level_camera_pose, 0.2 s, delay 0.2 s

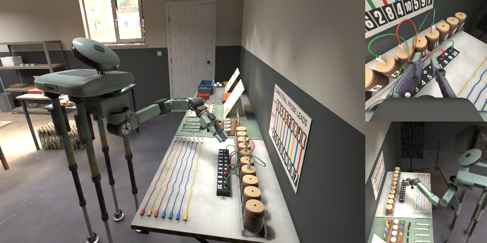R 185 500 987, 50 58 -65, -79 1 -61, 20. Base. Camera 1501, -1 38 93, 100 3 0
R546625497550558435421501439020 B500500500

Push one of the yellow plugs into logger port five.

R531625477531572437410500456020
